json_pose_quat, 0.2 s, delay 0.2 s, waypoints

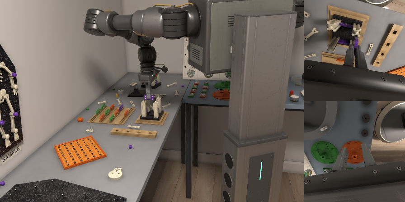R 464 -340 189, 0 1 -100, -95 30 0, 34. L 339 304 142, 0 0 -100, -86 50 0, 5. Base. Camera -998 624 655, 90 -22 -37, -26 -96 -5
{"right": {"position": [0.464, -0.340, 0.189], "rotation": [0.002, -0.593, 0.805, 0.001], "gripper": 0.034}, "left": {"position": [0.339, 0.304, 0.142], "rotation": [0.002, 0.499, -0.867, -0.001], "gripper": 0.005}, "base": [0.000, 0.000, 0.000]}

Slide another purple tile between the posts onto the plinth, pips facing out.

{"right": {"position": [0.463, -0.340, 0.190], "rotation": [0.004, -0.590, 0.807, 0.002]}, "left": {"position": [0.341, 0.304, 0.127], "rotation": [0.002, 0.506, -0.862, -0.001], "gripper": 0.000}, "base": [0.000, 0.000, -0.001]}
